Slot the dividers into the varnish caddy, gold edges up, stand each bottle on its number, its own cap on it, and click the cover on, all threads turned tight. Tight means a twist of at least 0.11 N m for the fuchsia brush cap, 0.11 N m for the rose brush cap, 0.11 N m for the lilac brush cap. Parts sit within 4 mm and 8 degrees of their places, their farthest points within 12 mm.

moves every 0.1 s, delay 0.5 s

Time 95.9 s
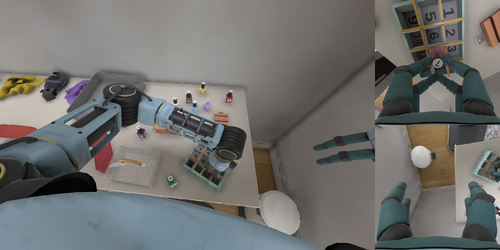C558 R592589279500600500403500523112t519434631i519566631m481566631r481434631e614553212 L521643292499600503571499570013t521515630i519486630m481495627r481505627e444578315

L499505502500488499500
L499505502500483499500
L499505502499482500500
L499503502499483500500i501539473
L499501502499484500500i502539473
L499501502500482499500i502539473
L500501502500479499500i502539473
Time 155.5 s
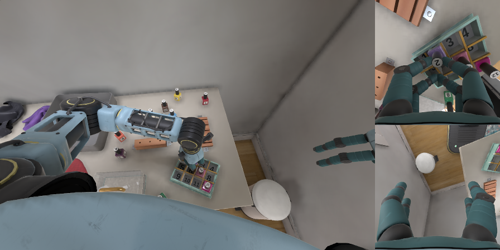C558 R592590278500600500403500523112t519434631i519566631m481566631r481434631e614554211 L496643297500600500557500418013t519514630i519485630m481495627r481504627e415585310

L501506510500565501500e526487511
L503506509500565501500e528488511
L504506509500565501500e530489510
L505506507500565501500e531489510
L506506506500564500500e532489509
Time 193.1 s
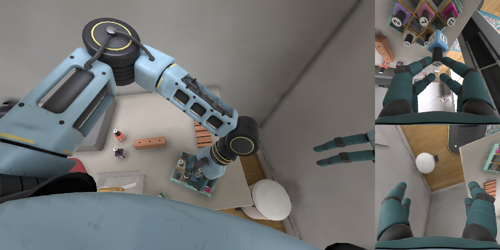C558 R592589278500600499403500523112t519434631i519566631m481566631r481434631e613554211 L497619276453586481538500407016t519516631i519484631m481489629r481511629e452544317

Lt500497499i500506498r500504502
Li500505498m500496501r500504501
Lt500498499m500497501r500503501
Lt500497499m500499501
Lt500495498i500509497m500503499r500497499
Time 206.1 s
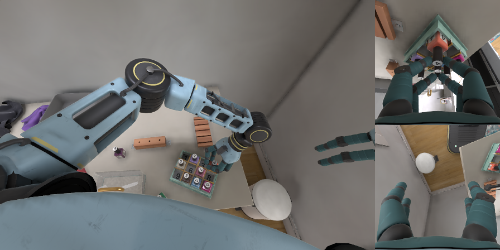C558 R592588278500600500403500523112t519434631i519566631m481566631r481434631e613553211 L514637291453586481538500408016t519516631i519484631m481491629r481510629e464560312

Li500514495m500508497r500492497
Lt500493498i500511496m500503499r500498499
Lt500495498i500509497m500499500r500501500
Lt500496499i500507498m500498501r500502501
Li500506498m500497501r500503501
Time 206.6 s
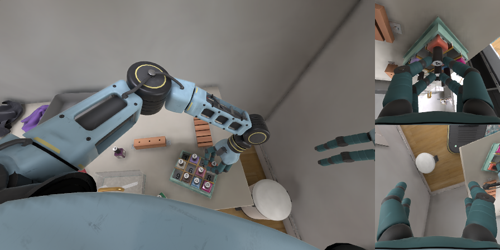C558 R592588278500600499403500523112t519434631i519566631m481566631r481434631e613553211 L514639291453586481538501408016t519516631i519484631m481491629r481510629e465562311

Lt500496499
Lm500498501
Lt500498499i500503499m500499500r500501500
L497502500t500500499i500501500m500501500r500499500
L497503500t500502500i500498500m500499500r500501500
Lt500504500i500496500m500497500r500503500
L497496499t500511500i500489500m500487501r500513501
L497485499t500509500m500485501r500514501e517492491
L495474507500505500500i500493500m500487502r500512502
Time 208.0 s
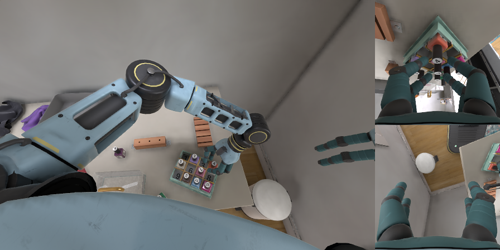C558 R592588278500600499403500523112t519434631i519566631m481566631r481434631e613553211 L514637291453586481538501408036t519527631i519474631m481480630r481521630e464561312

L468496580501533501500
L467498581501534501500
L467499582501534500500
L467499582501534500500
L466499583501534500500e491494502
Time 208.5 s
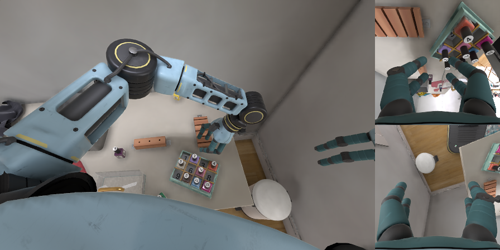C558 R592588278500600500403500523112t519434631i519566631m481566631r481434631e613553211 L508626310451587496508500400038t519527631i519473631m481473631r481526631e458552315

L466499582501534500500
L467500582501534500500
L467499582501534500500
L467501582501534500500
L466503583502534500500e497510501
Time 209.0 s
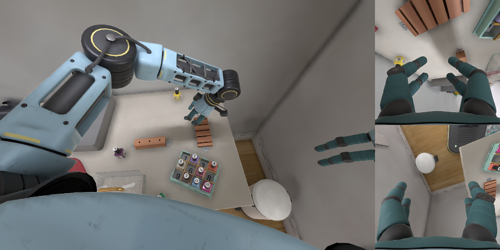C558 R592588278500600500403500523112t519434631i519566631m481566631r481434631e613554211 L496625343454587518463500407038t519527631i519473631m481473631r481527631e448548319

L468510577502532500500e502516501
L472518567502530500500e508522499
L479525549502524500500
L486527529502516500500
L492523513501509500500
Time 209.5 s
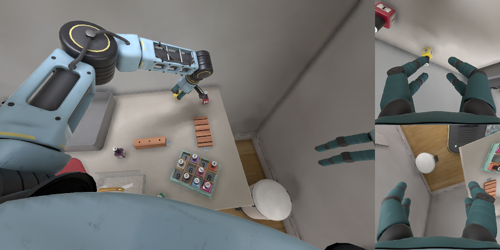C558 R592588278500600500403500523112t519434631i519566631m481566631r481434631e613553211 L484625376467587536426499433038t519527631i519473631m481473631r481527631e438547320

L497515504
L498508500501502499500
L499504499
hold
hold
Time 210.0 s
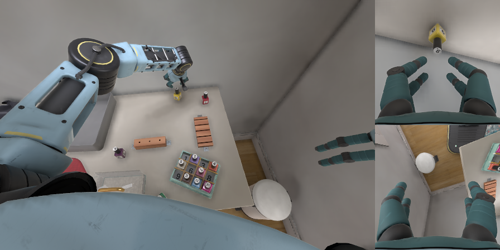C559 R592588277500600500403500523112t519434631i519566631m481566631r481434631e614554211 L476632398480587545408499461038t519527631i519473631m481473631r481527631e435555320

hold
hold
hold
hold
L498500498
hold
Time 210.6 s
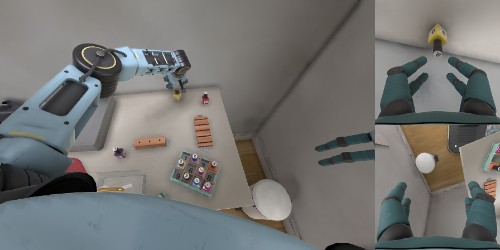C558 R592588277500600499403500523112t519434631i519566631m481566631r481434631e613554211 L476635399482587546407500463038t519527631i519473631m481473631r481527631e436557320

L498500498
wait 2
L498510499t500494500i500506500m500505500r500495500
L498519499t500488500i500512500m500511500r500488500
L498520499
L498515498t500497499i500506498m500505499r500494499
Lt500497500i500503500m500503500r500497500
Lt500496499i500507498m500505499r500494498
Lt500490497i500515495m500513496r500486495
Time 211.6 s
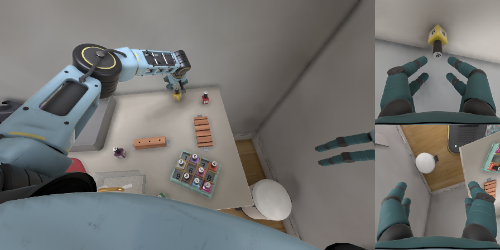C558 R592588278500600500403500523112t519434631i519566631m481566631r481434631e613554211 L476636399482587546407500463033t519525631i519475631m481475631r481525631e436558320

L498502499t500486494i500523490m500520491r500480491
Lt500486494
Lm500510495r500490495
L498500499t500487496i500520492m500508497r500492497
L498497499t500488496i500519492m500507497r500493497
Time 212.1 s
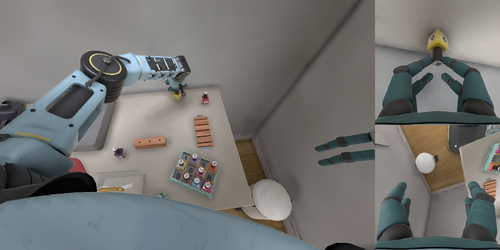C558 R592588278500600500403500523112t519434631i519566631m481566631r481434631e613554211 L476640399482587547407500463016t519516631i519484631m481485630r481514630e437561320

L498489498500498500500t500489496i500518492m500506497r500494497
L498478494500495500500t500490496i500516493m500505498r500496498
L499470480500489500500t500492497i500514495m500502499r500498499e504472502
L500465463500482500500t500493498i500512496m500501500r500499500
L500468444500476500500i500511496m500500501r500500501
L500473430500472501500t500494498r500501500
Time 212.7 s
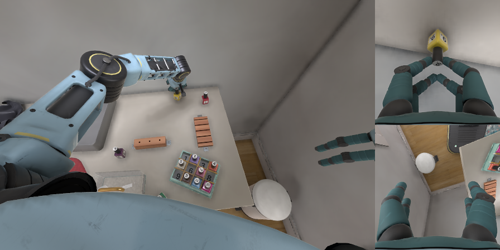C558 R592588278500600499403500523112t519434631i519566631m481566631r481434631e613554211 L476640398482587546407500463014t519515630i519485631m481493627r481505627e437561320

L500479421499469501500i500510496m500499500r500501500e507473498
L500483417499468501500t500495498i500508497m500498500r500502500e513478498
L499485415499467501500t500496499i500507498m500497501r500503501e516482498
L499486415499467501500m500497501e518486498
L499486415499467501500t500494498i500510496m500501499r500499500
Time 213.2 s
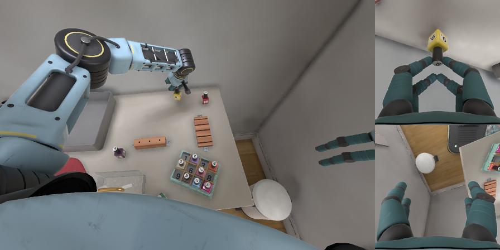C558 R592588277500600499403500523112t519434631i519566631m481566631r481434631e613553211 L476628386473587542416501445015t519516631i519484631m481492628r481506628e432550321

L499486415499467501500t500493498i500511496
L499486415499467501500
L498486415499467501500e523496499
L499486415499467501500t500494498e524496499
L499486415499467501500e525497499
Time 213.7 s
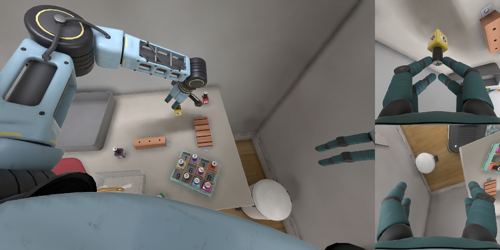C558 R592588278500600499403500523112t519434631i519566631m481566631r481434631e613553211 L477622354459587527447501415016t519516631i519484631m481489629r481509628e429541320

L499488415499467501500i500509497m500499501r500501500e527499499
L498490417499467501500t500495498
L498497423499469501500
L497505433498472501500
L497512452498478501500t500494498i500510497m500501500
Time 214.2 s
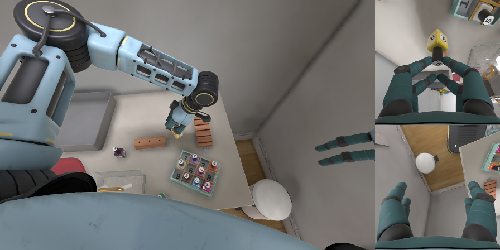C558 R592588278500600499403500523112t519434631i519566631m481566631r481434631e614553211 L478616320451587507488501401015t519516631i519484631m481491628r481507628e429538320

L498516470499484501500t500493498i500511496m500502499r500498499
L498514484i500512496m500503499r500497499
hold
Li500511496m500501500r500499500
Lt500494498i500510496m500499500r500501500
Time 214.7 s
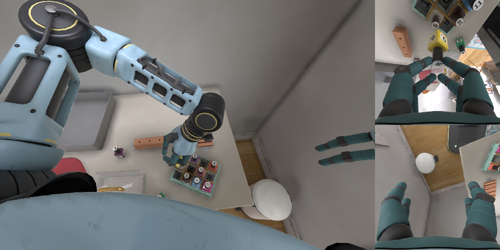C558 R592588278500600499403500523112t519434631i519566631m481566631r481434631e613553212 L479614289453587487529501404016t519516631i519484631m481490629r481508628e431538320

Li500509497r500502501
Lt500495499i500508497m500498501r500502501
Lm500498501r500502501
hold
Li500507497
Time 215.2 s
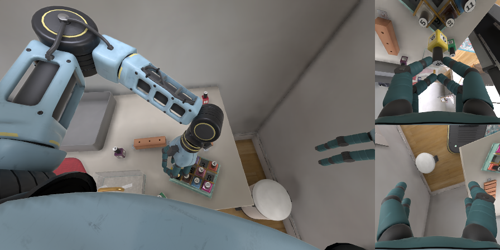C558 R592588278500600499403500523112t519434631i519566631m481566631r481434631e613553211 L479617283453586481539500408015t519516631i519484631m481492628r481507628e433541320

Lt500496499i500506498m500497501r500502501
Lt500497499i500505499m500496501r500503501
Li500504499r500504501
Lt500498499m500497501
hold
L497502501t500496498i500508497m500502499r500498499
L497502502t500493498i500511496m500506498r500494498
